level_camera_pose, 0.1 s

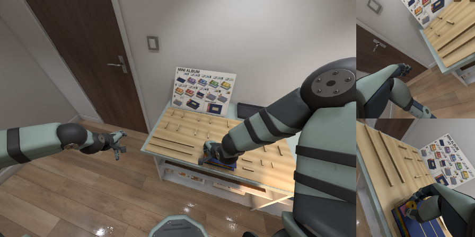R 146 548 295, -1 100 0, -7 0 100, 16, tips 14 24 104, 20 53 105, 5 54 105, -9 35 48. L -269 499 307, -1 100 -1, 7 -1 -100, 81, tips 13 25 94, 18 -104 95, 4 -105 96, -11 -105 93. Base. Camera 616, 0 71 71, 100 0 0
R537637324499600500493500600016t500500500i500500500m500500500r500500500 L433625327499600499507499400081t500500500i500500500m500500500r500500500 B500500500

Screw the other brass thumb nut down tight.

R537637324500600500525500597002t501513496i499493498m500492496r500501499 Lt500501500i500501500r500501501
